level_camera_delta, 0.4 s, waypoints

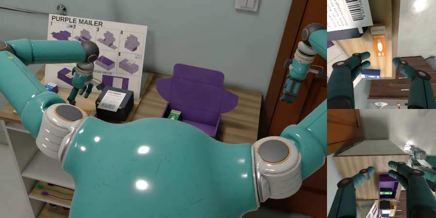R 450 771 1010, -12 99 2, -23 -1 -97, 30, tips 0 -24 145, 12 23 147, -12 23 147. L -281 873 1082, -26 96 14, -43 2 -90, 50, tips 0 34 145, 12 -33 147, -12 -34 147. Base. Camera 995, 2 64 76, 100 -4 0

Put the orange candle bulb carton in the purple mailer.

R500500500500500501501t500500500i500500500m500501500 L497504511496482497501t500500500i500500500m500500500 B500500500
